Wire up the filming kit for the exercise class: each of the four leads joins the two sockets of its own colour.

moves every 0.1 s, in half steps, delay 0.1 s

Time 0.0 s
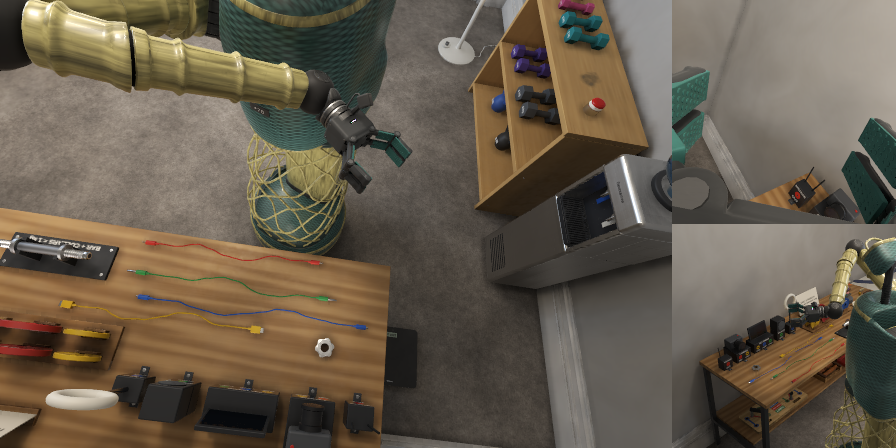C568 R541632329565507425426483435112e397580343

hold
B497500496
B488500487
B476501474
B465501460
R501496508 B456502450
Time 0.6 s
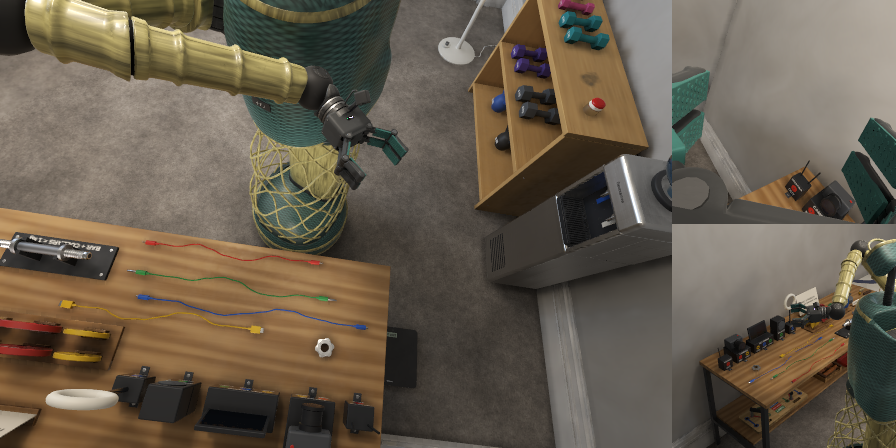C568 R537633333560507420422483440112e395580359

B448503441
R500500500 B442504435
B437504431
B435504430
B436504431
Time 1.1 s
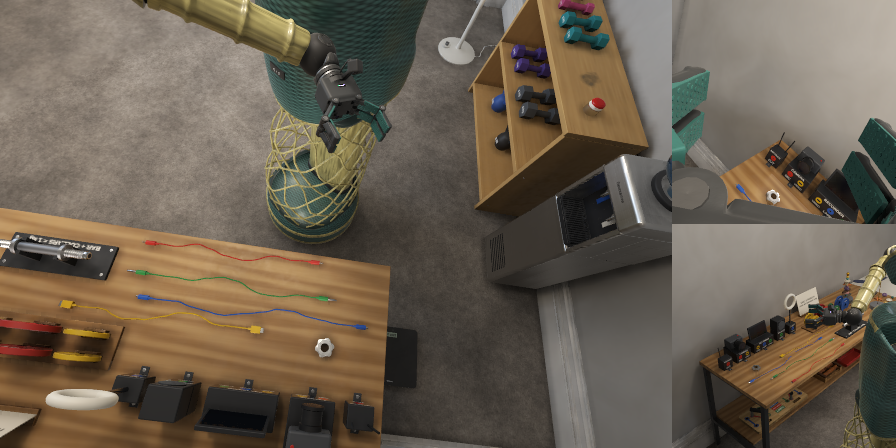C568 R527632352538507408409483462112e396580413

B440504434
B445503439
B452503448
B462502458
R500502497 B472501471
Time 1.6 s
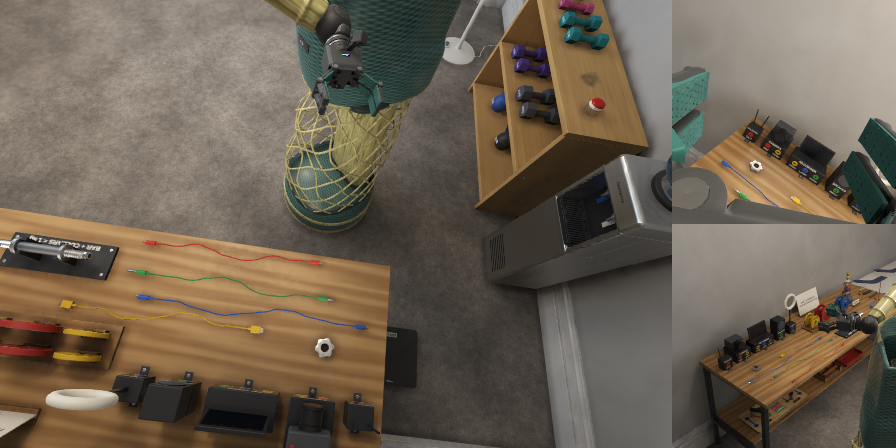C568 R524632370516507402403483483112e408580457

B484501484
R499502494 B494501495
B500501505
B501501513
B500501521
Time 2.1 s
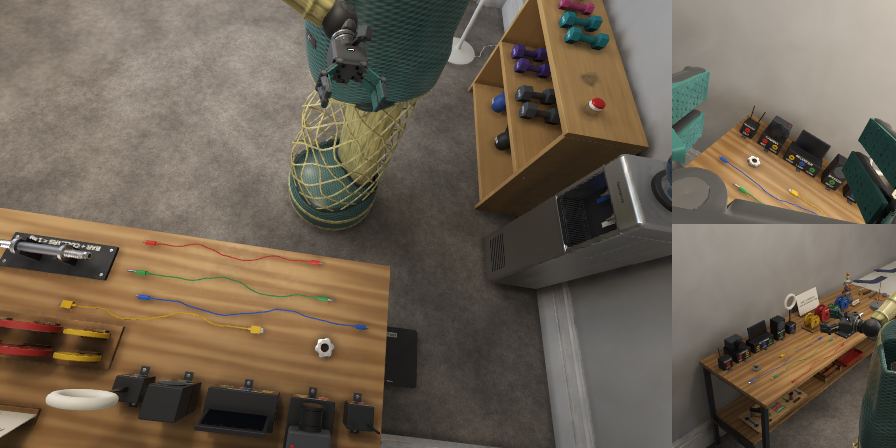C568 R526633372516507402403483483112e412580460

B500501531
R503500500 B501501540
B501501547
B500500553
R503500500 B500500560
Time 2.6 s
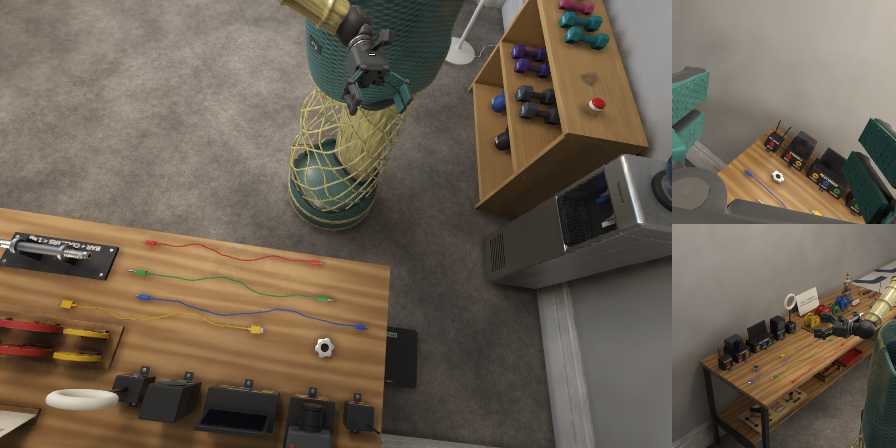C568 R545633370531507405407483468112e419580439

B500501566
R503500500 B500501570
B499501574
B499501578
B500501581
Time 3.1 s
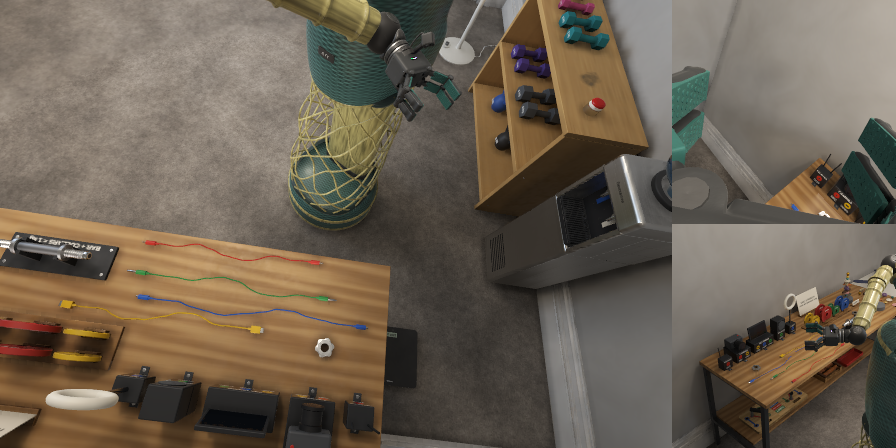C568 R579632376556507417419483444112e438580407

B500501581
B499501581
B499501581
B499501579
R502500501 B499501577
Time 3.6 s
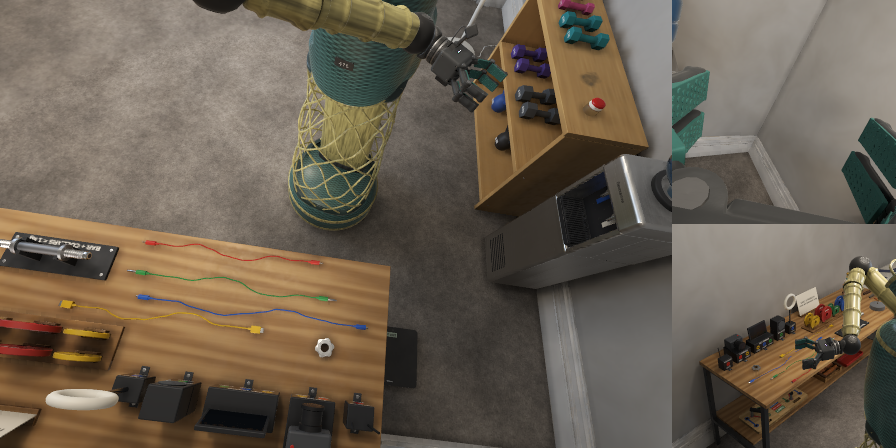C568 R613632392578507438440483422112e469580379

B499501573
B500501569
B500501564
B499501557
B499501551
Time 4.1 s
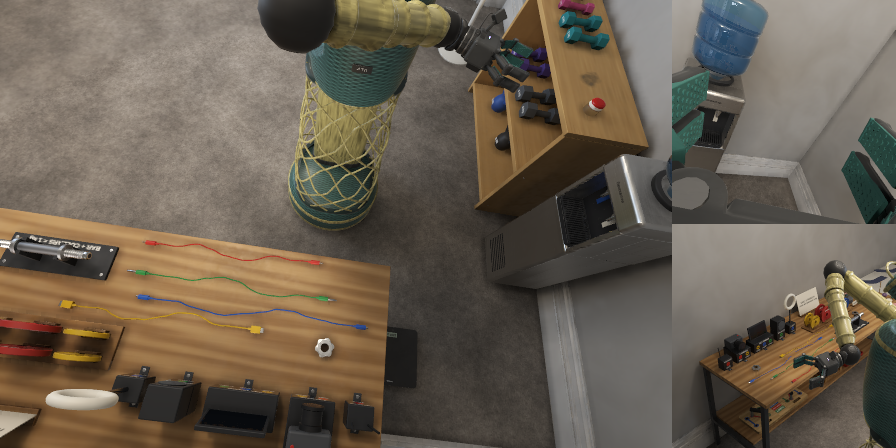C568 R636633412591507460462483409112e501580363

B499501545
R498500499 B499501537
B499501529
B499501520
B499501511
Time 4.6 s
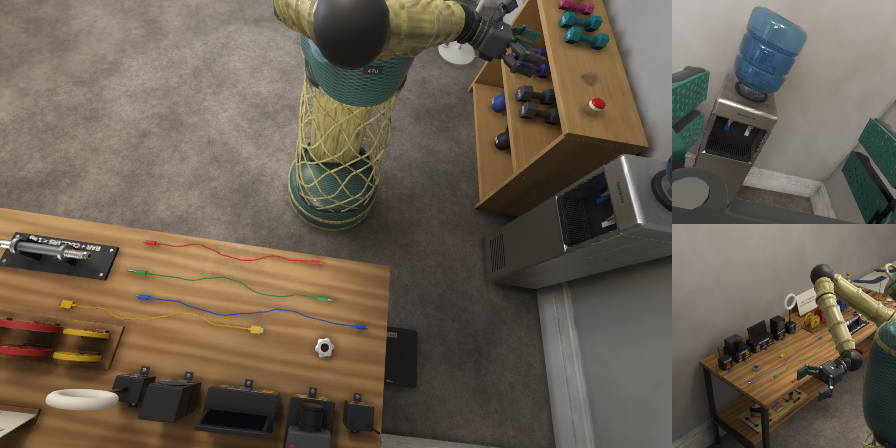C568 R646633425596507472474483405112e518580359

R498500499
hold
hold
hold
hold
R485508484500500503500 B500500500
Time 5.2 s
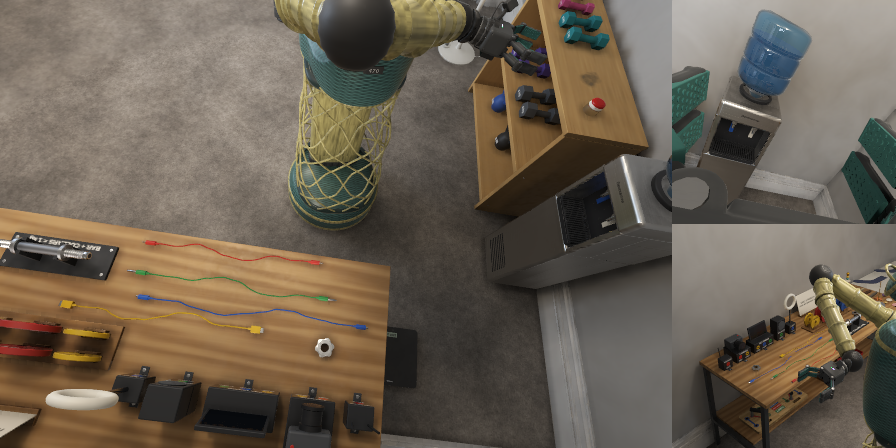C568 R646633426596507473475483405112e518581359

R467518463501500506500
R450524446504500508500
R440530436506498512500
R437534431506498515500e381502489
R434538428505500516500
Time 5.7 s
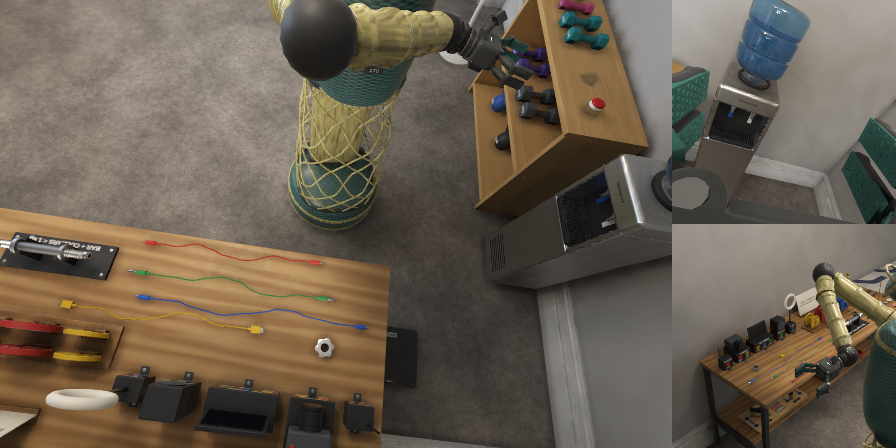C568 R634639413595515474477484404112e494583354

R432538427505500516500
R430538426505498516500
R429538425505498516500
R429538428505500516500
R431538429505500516500e396488533
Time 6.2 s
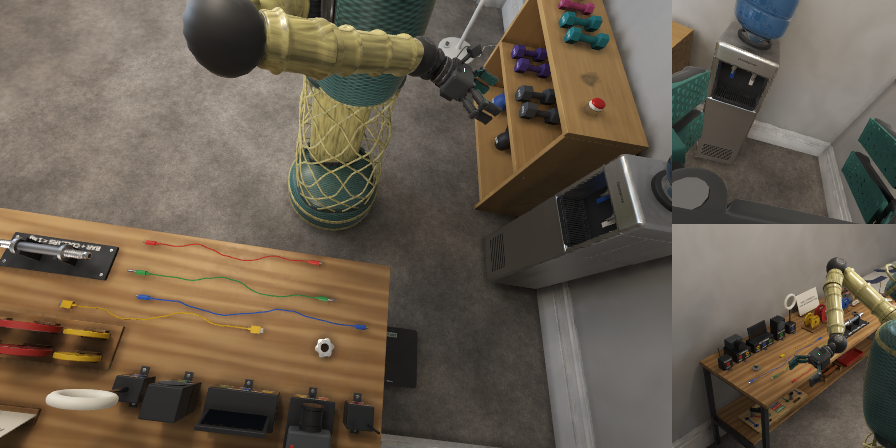C568 R615650393592530477480486403112e461586357

R431540429505500516495e405488537
R429540428506500515500e411488539
R428540429505500514489e419486542
R428540429505500514500
R430540430505500514483
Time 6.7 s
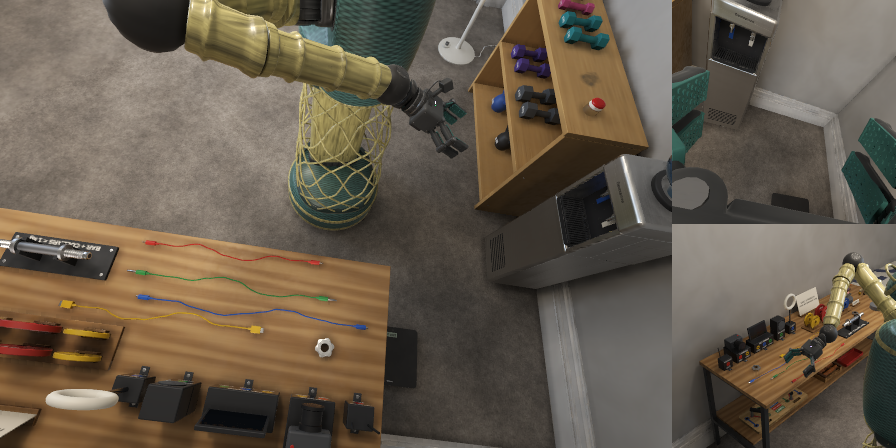C568 R595661374588543479482489402112e436584367

R430540430503500512500
R428540429503500512494
R427540431504500511500
R427540434503500510495
R427542434503500510500
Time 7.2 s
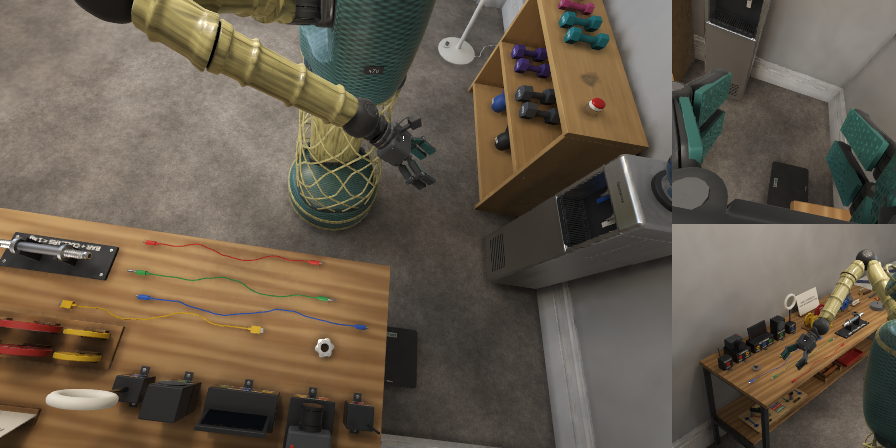C568 R574672355584551482484491402086e422583377

R428542432503502510494
R427542434502502507500
R427542434502500507494
R426542435
R428542436502500504494
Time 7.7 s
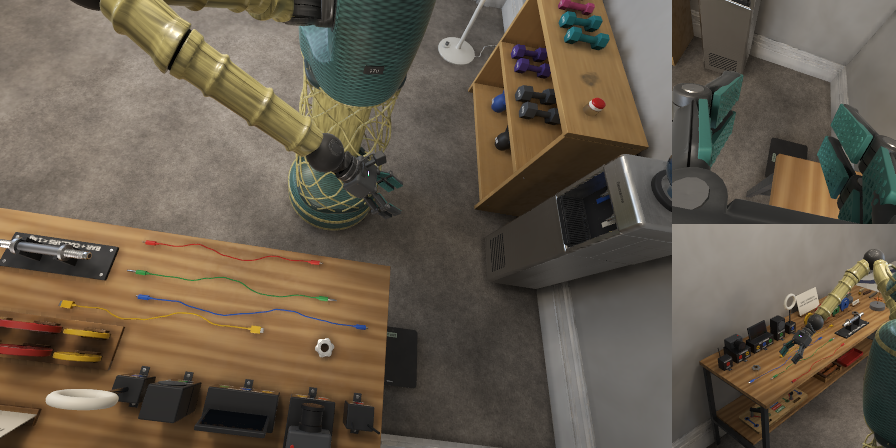C568 R554684336581557483485492401071e414584382

R426544435502500504500
R426544435502500504495e475528504
R425544437502500501500e469536505
R425542437501500498494e473538503
R424544438e477540501
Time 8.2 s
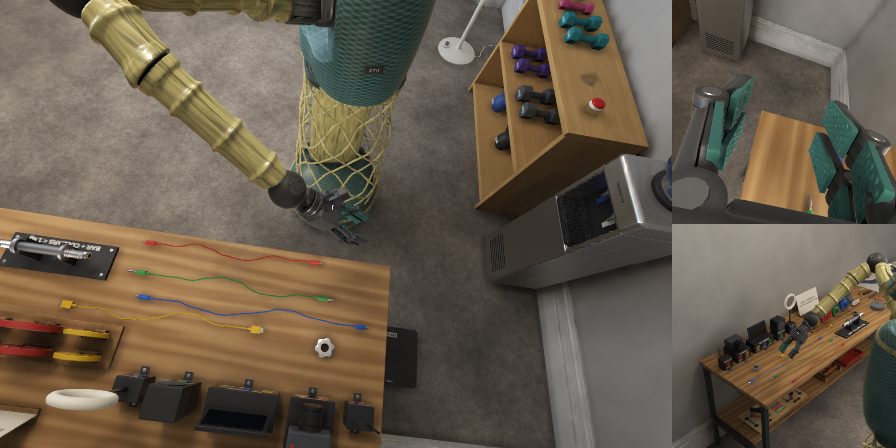C568 R533696319580558485486494401056e406593383

R426544438500500500500e474544501
R425544440501500498497
R425544440502500497500
R425546440501500496500
R425546440501500496500
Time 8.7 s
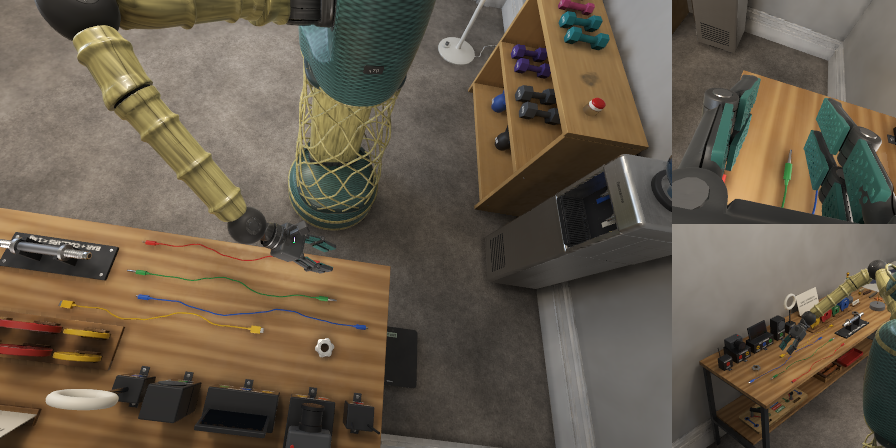C568 R511708302582556487486496401050e400607383

R424546441501500496500
R426546442499500494500
R424548444500500493500
R424550444500500493500
R426550442500500493500e503566482
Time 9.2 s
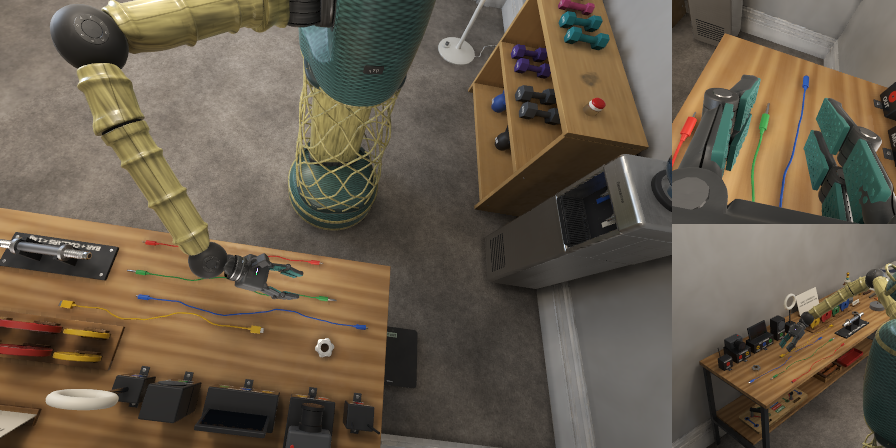C568 R490721286585551488487498401050e399622379

R426550445500500493500
R426552445500500493500
R429554448500500493500
R436554452500500493500
R447550458500500493500
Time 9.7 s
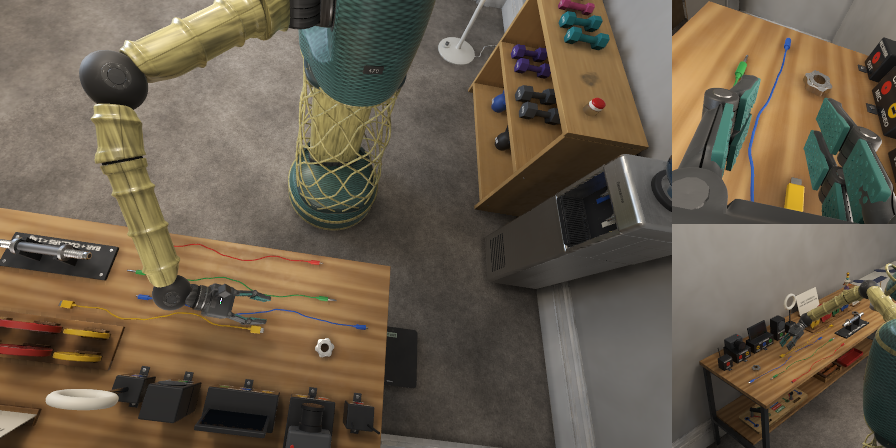C568 R469736271589545490488500401050e404640372

R463546470
R481538481498502499500
R494520491498502499500
hold
hold
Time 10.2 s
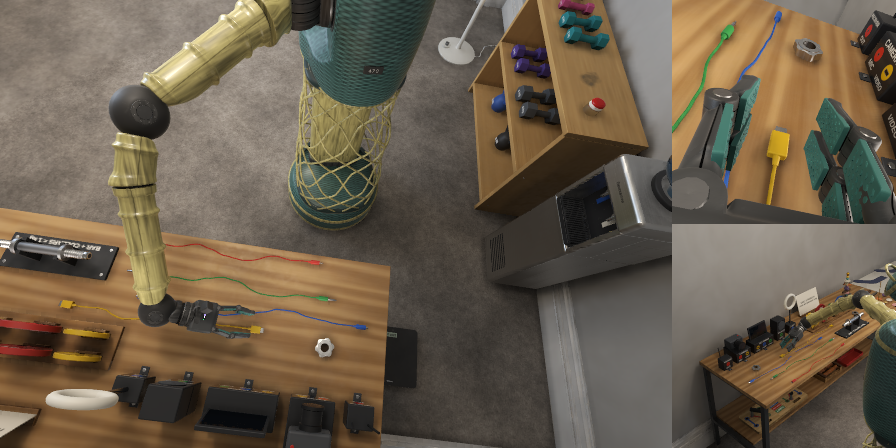C568 R461745265590542489488500401050e409650368

hold
hold
hold
R503498500
hold
hold
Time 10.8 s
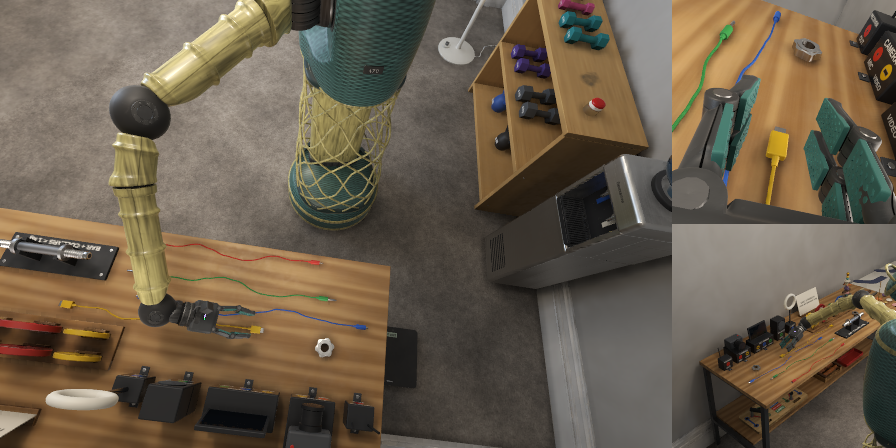C568 R462745265590542489488500401050e409650368

hold
R509514494500500500481
R516532489
R514542491
R509542494
R504530498500500500500
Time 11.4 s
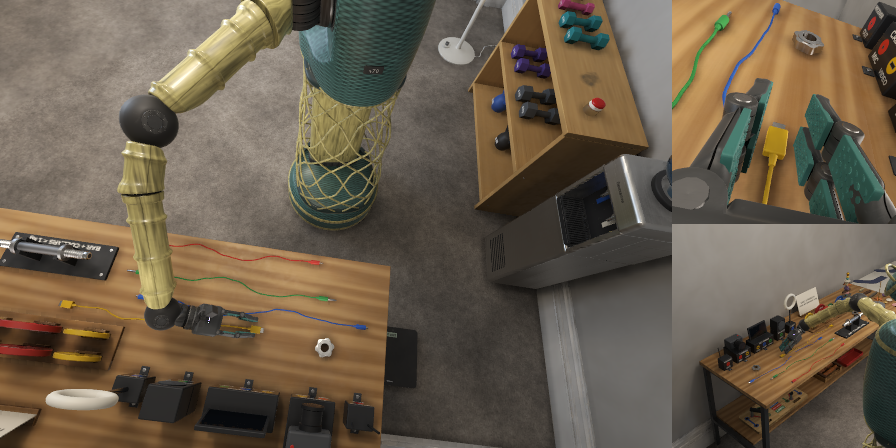C568 R464752263590542489488500401031e414657365

R503520500
R503512500
R503508502
hold
R502502501500500500475
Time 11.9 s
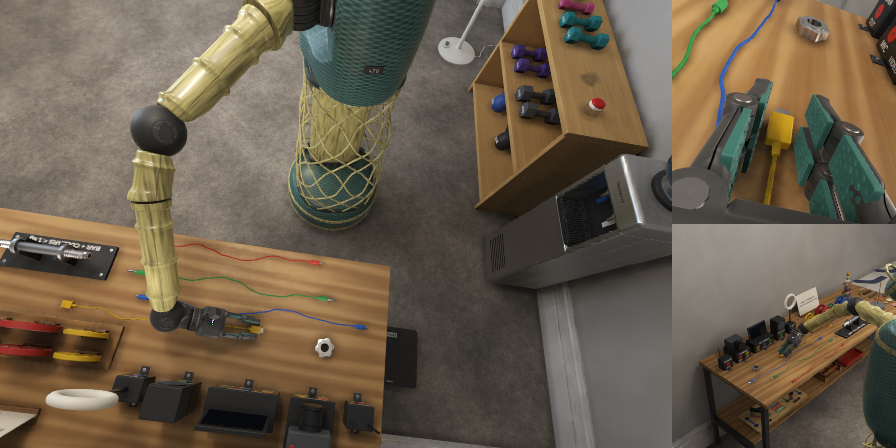C568 R464757262590542489488500401031e416659364

hold
hold
hold
hold
hold
R507482500
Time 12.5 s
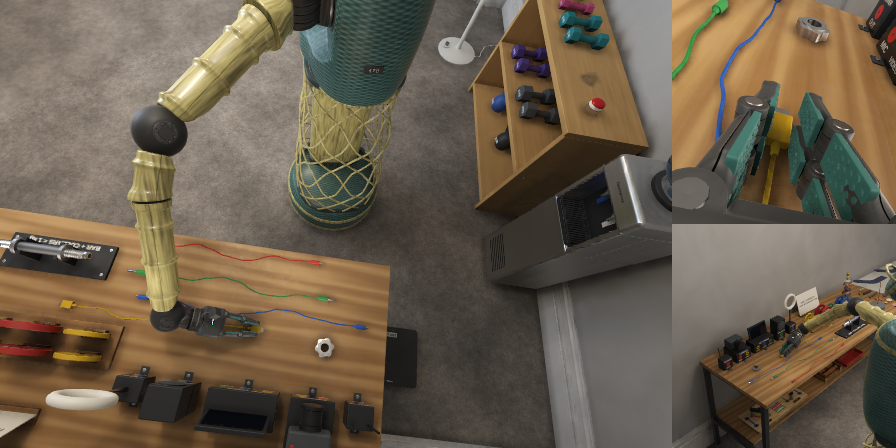C568 R464757263590542490489500401020e416660364

R516462499
R538452496
R566458494e502466497
R590470492e513476490
R601478488500502503500e518480486
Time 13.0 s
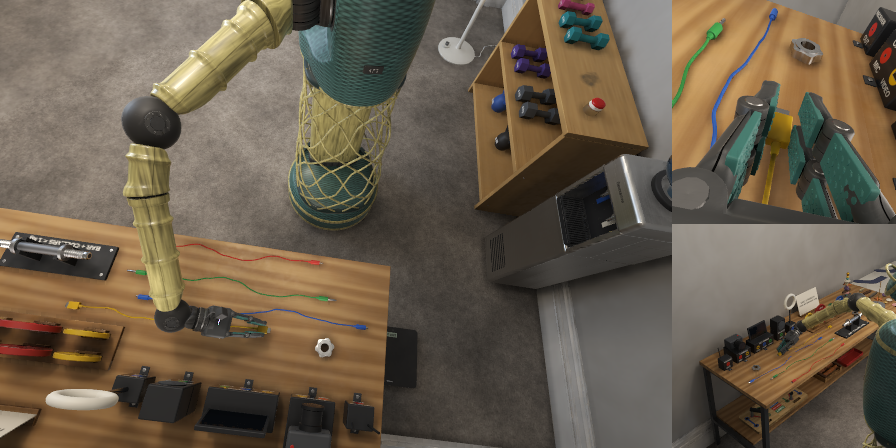C568 R475748261590542489488500401020e416651363

R601486488501514506500e512470491
R594488487501528508500
R590490489502536511500
R587494490502536511500
R587496490503536510500
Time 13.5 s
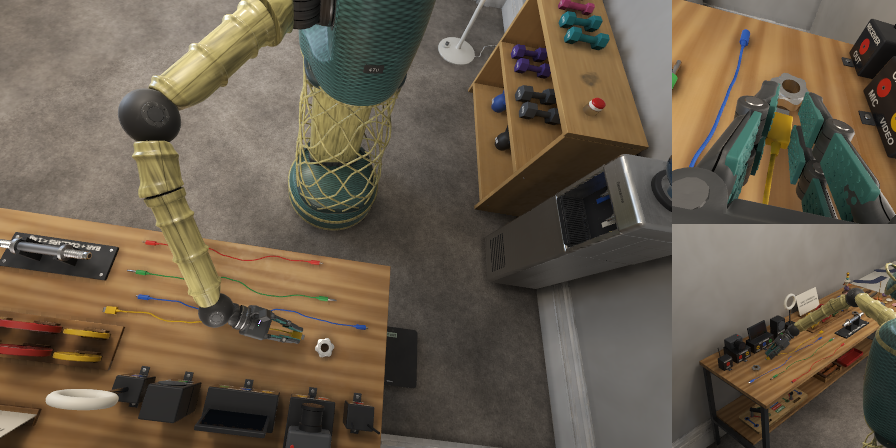C568 R501745258583548472468500405020e418642361

R587496490506538509500
R584498490507538510500
R584498490506536509500
R576496492504530508500
R558498493504526508500
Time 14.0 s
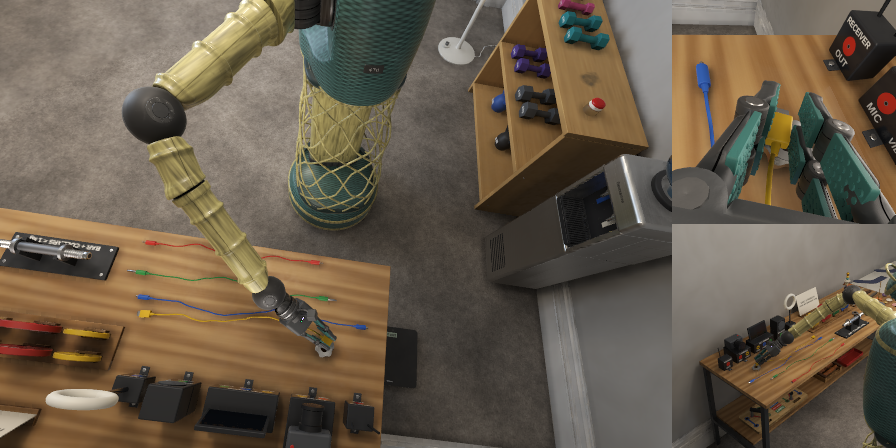C568 R524744255565557450439500421020e426640357

R523498492507528508500
R490496490508530509500
R473494493511532508500
R472496491510532507500
R474498491508532506500e507488498
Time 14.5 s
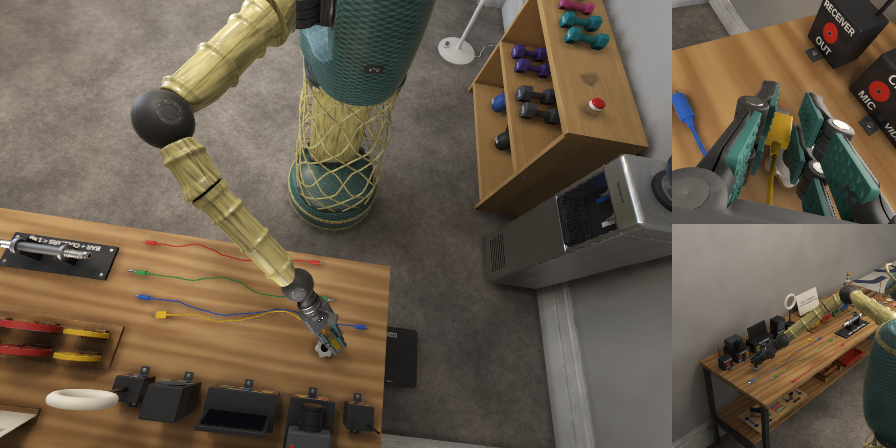C568 R525743252545565439419501441020e429636355

R474498491505534504500e500504500
R474498488502536501500
R474498488496534499500
R476502489491534498500
R476504489487532498500
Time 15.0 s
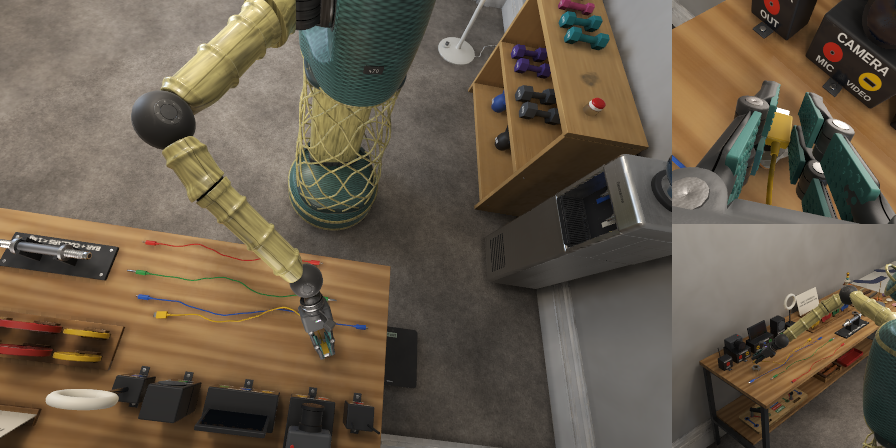C568 R518743249523567429405500469020e427643356

R477504488482530497500
R480506487480530497500
R484508488480528497500
R485508486477528498500
R487510483476526499500
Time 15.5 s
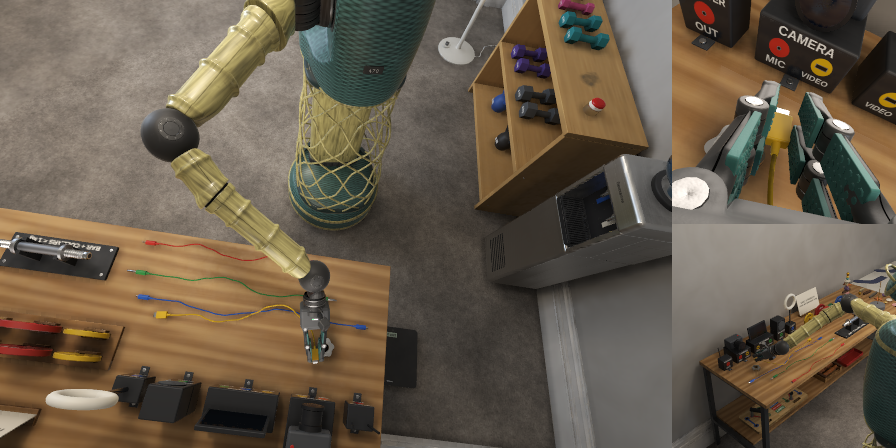C568 R512745246502554416400500497020e427657357

R490512480479524502500
R492510474486516502500
R494508471
R496504482
R499502494
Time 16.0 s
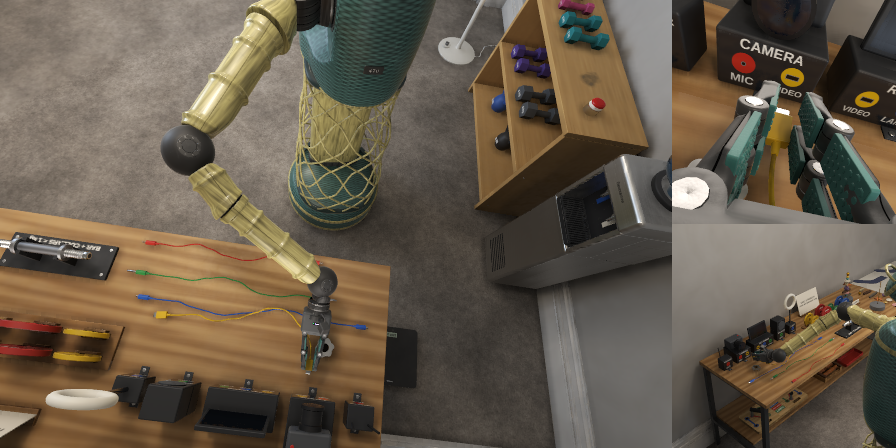C568 R509748239489543410401500512020e433664355

hold
hold
R498500489
R492500477
R491500468
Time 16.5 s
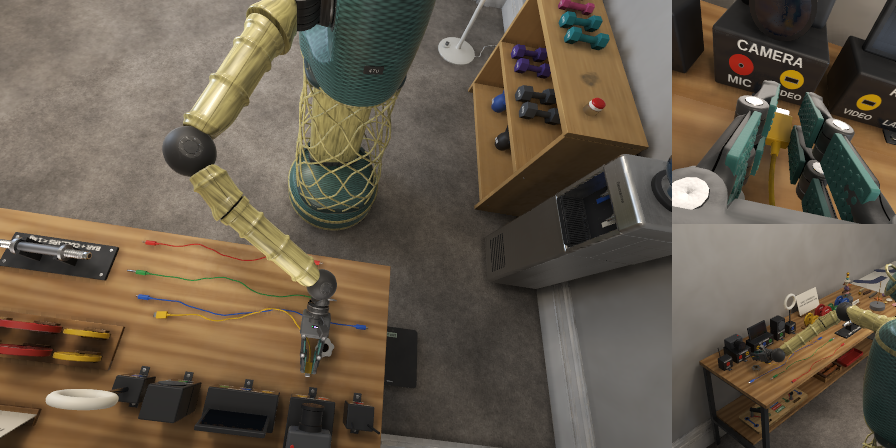C568 R509748237489543410401500512020e434664354

R493500465
R497500468
R496498472500502500500
R498498479
R499498484
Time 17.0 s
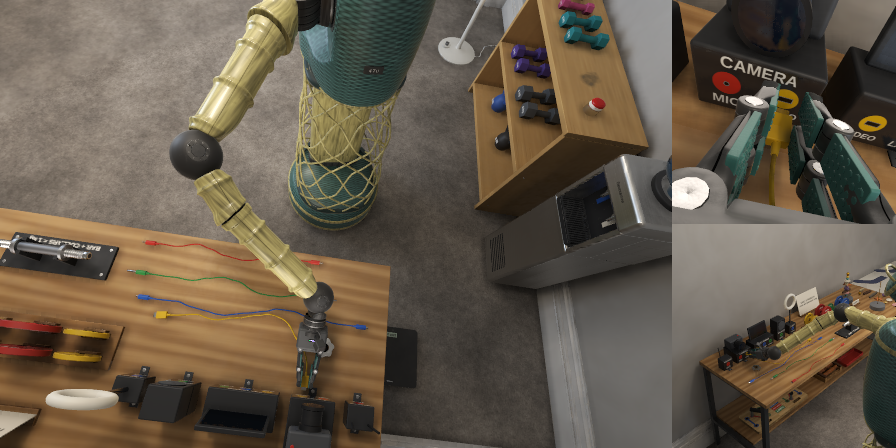C568 R507748228489543410401500512020e438665352

R500498490
R500498493
R499498492
R499500492
R499500494
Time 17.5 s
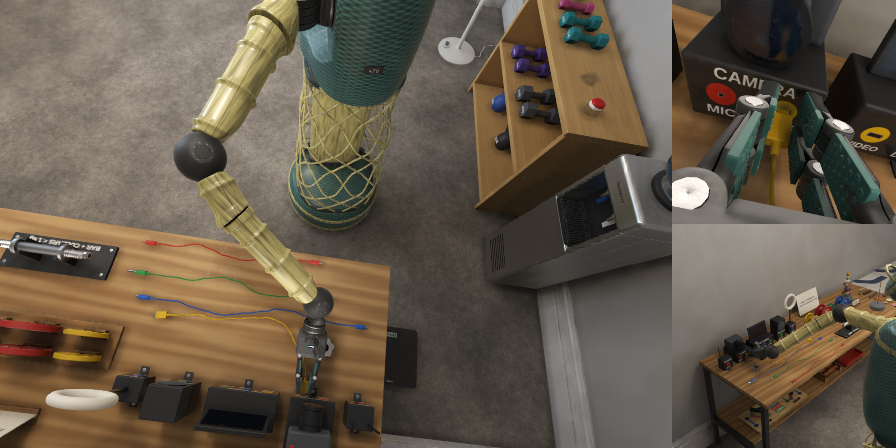C568 R507748226489543410401500513020e440665352

R501500496
hold
hold
R500500490
R499500484
R499500482
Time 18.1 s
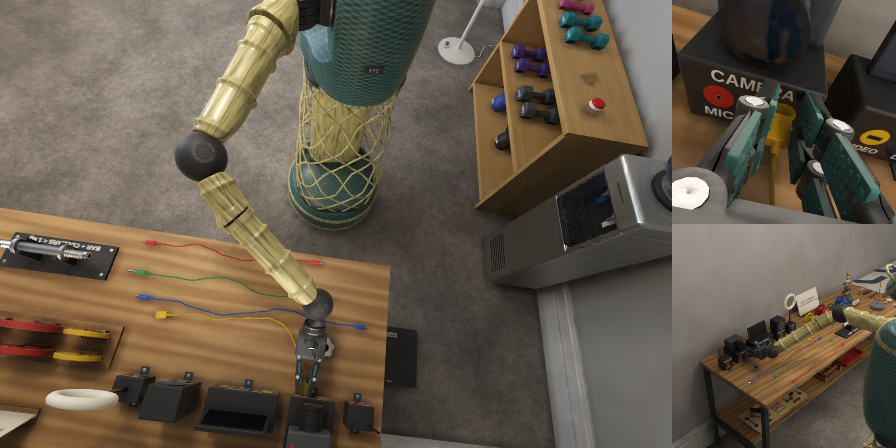C568 R506748225489544411401500513020e441665351

R499500477
R499500474
R499500474
R497500473
R498500476
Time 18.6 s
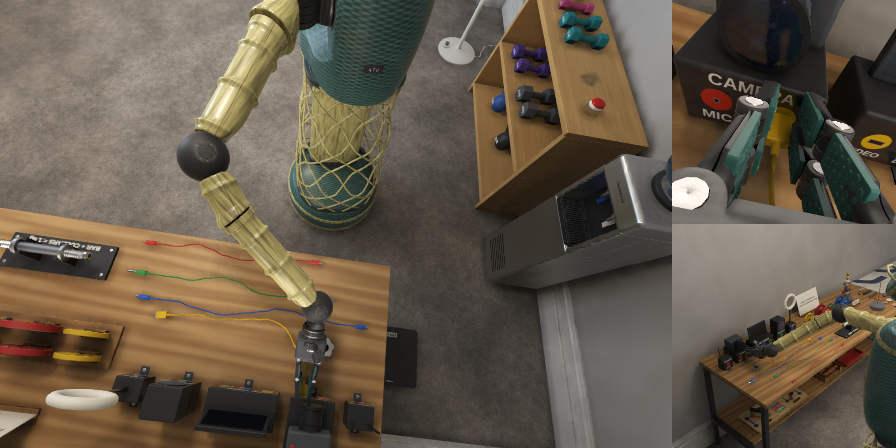C568 R506748224489545412401500512020e441664351

R500500487
R501500496
R501498498
hold
hold
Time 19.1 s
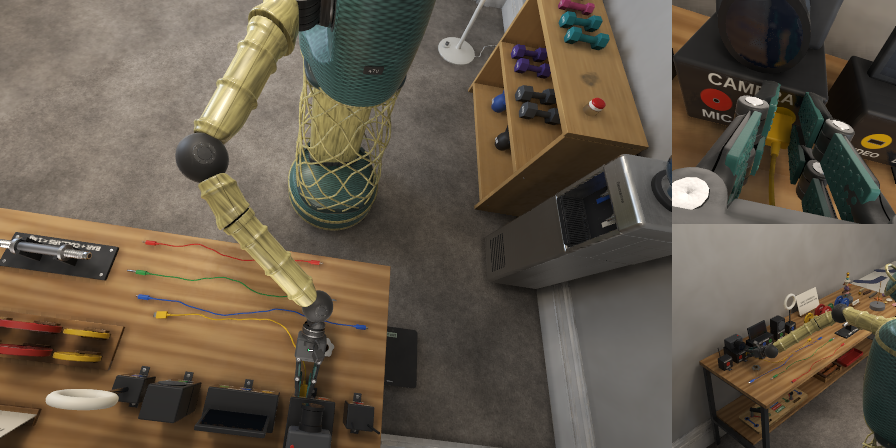C568 R506748224489543411401500513020e441665351

R503498500
R503498502500500500500
hold
hold
R502498504500500500515
hold
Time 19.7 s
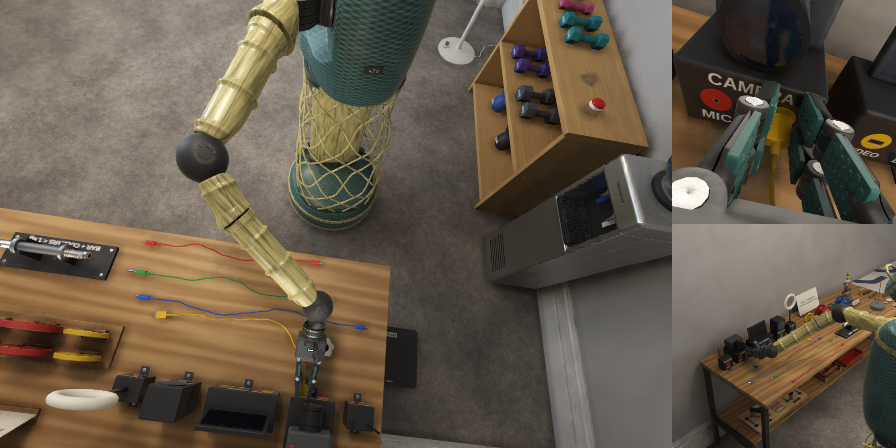C568 R506748224488543411401500513022e441665351

hold
hold
hold
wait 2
R501484518
R500468537503502500500
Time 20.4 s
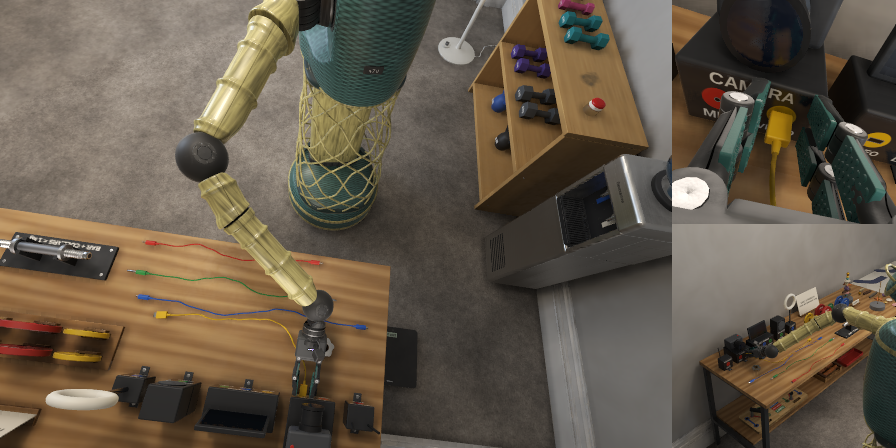C568 R507747226488544411401500513035e439664352

R486454549508512499500
R470452555514522498500
R450460550518528496500
R432470544519530494500
R420480538519532494500
